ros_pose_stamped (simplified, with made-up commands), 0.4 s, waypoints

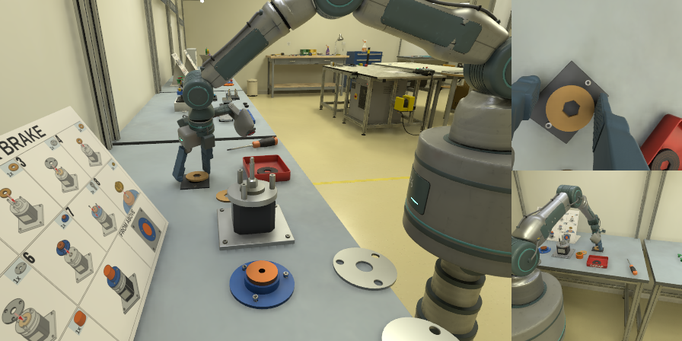R 747 5 27, 9 -27 -96, -69 -71 13, 74. Base. Camera 437 813 376, 18 -91 -38, -98 -19 0
pose: {position: {x: 0.7473, y: 0.0054, z: 0.0268}, orientation: {x: 0.921, y: -0.363, z: 0.094, w: 0.108}}
gripper: {position: 0.0744}
base: {forward: 0.0000, left: 0.0000, turn_left: 0.000}

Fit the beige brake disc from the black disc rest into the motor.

pose: {position: {x: 0.7472, y: 0.0054, z: 0.0267}, orientation: {x: 0.922, y: -0.361, z: 0.093, w: 0.107}}
gripper: {position: 0.0584}
base: {forward: 0.0000, left: 0.0000, turn_left: -0.001}
